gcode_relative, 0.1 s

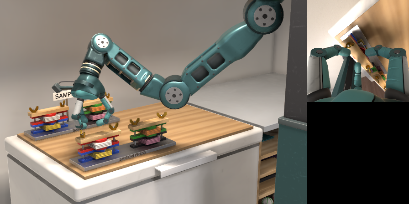R 413 383 129, 0 1 -100, 34 -94 0, 41, tips 0 -29 136, 25 14 137, -25 14 137. Base. Camera -779 1239 618, 70 -66 -27, -69 -73 -1

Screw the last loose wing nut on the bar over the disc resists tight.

G91 G1 X-2.3 Y-0.8 Z-6.0 A-0.1 B-0.1 C5.2 S40.8
